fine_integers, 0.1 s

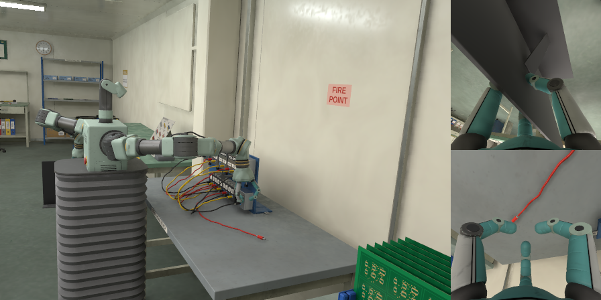R 543 -469 148, 8 -12 -99, 82 57 0, 34, tips 0 -25 133, 21 12 133, -22 12 132. L -64 677 51, -2 25 -97, 3 -97 -25, 0, tips 0 7 147, 5 -6 146, -4 -6 145. Base. Camera -199 -1840 650, 41 89 -18, 91 -41 6
54332,-46934,14777,13965,26666,-968,3399,0,-2527,13270,2140,1241,13294,-2171,1234,13239,-6413,67695,5088,-28844,-504,180,0,0,684,14655,505,-594,14631,-383,-635,14511,0,0,0

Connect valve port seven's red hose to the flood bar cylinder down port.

57334,-50954,12968,16164,25579,-1005,3406,0,-2490,13267,2152,1240,13287,-2183,1231,13232,-6397,67638,5434,-28818,-504,185,5751,0,-3070,11405,-3467,1991,9718,3388,1973,9908,0,1,-1
